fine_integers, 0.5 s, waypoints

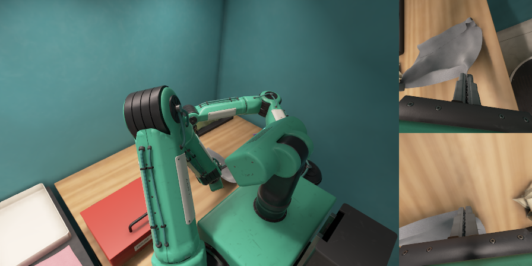R 554 -174 96, 3 2 -100, 98 -18 3, 2. L 349 -154 98, 26 -56 -79, -81 31 -49, 2. Base. Camera -63 374 841, 56 -56 -61, -69 -72 3
55450,-17407,9615,24013,20107,591,232,34948,-15364,9809,14989,-24891,9977,192,0,0,0

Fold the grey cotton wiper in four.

57493,-23335,19060,26220,17068,1197,317,38011,-15668,19462,8151,-29142,10531,247,0,-3,0
